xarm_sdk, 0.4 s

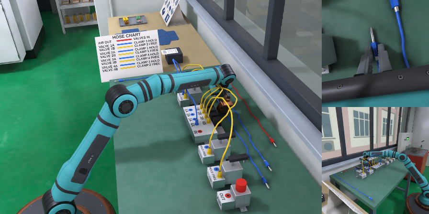R 654 757 16, -24 39 -89, 85 53 0, 13. Base. Camera 939 -778 1001, -31 77 -55, 94 34 -7
arm.set_servo_cartesian([653.5, 756.5, 16.0, 179.9, -27.0, 121.9])
arm.set_gripper_position(98)
base.move(0.0, 0.0, 0.0)

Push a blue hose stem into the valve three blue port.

arm.set_servo_cartesian([661.3, 755.4, 37.4, 179.4, -27.1, 122.6])
arm.set_gripper_position(4)
base.move(-0.2, 0.2, 0.0)
